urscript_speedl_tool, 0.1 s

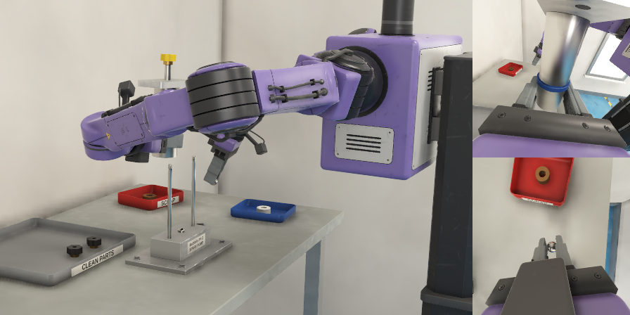R -51 444 1982, -39 92 10, 25 0 97, 20. L -134 268 1526, 41 17 90, 91 1 -42, 50. Base. Camera 1348, 1 19 98, 100 -3 0

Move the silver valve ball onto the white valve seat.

speedl(in_tool([-0.217, -0.065, -0.109, 0.35, 0.35, -0.61]), a=5) # right
rq_move(222) # right
speedl(in_tool([0.000, 0.000, 0.000, 0.00, 0.00, 0.00]), a=5) # left
rq_move(147) # left
set_base([0.000, 0.000, 0.00])
